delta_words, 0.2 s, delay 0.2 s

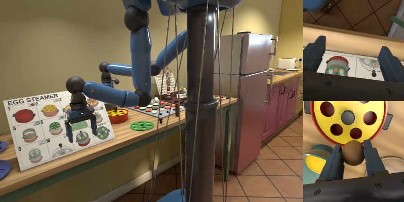R -308 306 1252, 0 100 1, -30 1 -95, 37. L -317 340 765, 0 100 0, -78 0 -63, 94. Base. Camera 446, -1 25 97, 100 5 0

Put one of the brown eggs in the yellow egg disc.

R left 2 down 22 near 4 ccw 1 close 4 L right 1 up 1 away 1 tipaway 0 B500499500
